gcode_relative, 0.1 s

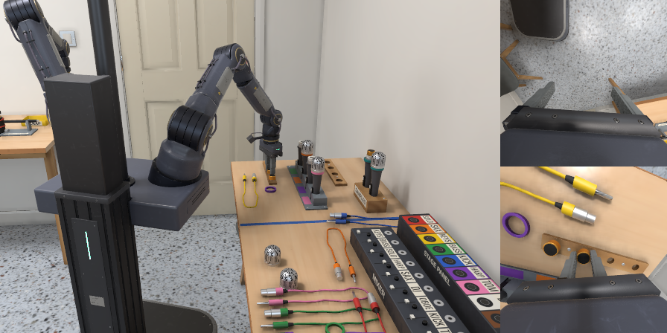R 518 -352 30, 0 0 -100, 75 66 0, 25. L 337 428 287, 0 0 -100, 0 100 0, 110. Base. Camera -1109 -692 734, 89 23 -38, 25 -97 0

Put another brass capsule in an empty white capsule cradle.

T1 G91 G1 X0.1 Y-0.2 Z7.6 A0.0 B0.0 C0.0 S13.5
